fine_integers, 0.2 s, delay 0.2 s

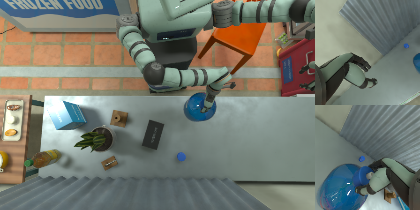R 489 112 987, 0 0 -100, 88 -48 0, 58, tips 15 8 105, 17 80 106, 3 77 106. L 478 362 1323, 0 0 -100, -100 10 0, 32, tips 13 -17 104, 18 -62 105, 4 -62 105. Base. Camera 574 -143 1941, -12 1 -99, 14 99 -1
48904,11217,98657,-26984,-16077,-30,5771,1452,824,10496,1700,8002,10627,296,7707,10560,47831,36189,132345,21089,-23217,-3,3197,1270,-1721,10444,1767,-6196,10521,359,-6161,10528,0,0,0

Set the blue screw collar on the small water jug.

48955,11089,98779,-18552,-25350,60,5771,1327,792,10498,1701,7705,10638,304,7792,10565,47877,36083,132404,21100,-23226,-27,3173,1279,-1708,10449,1764,-6203,10518,357,-6154,10532,8,19,4
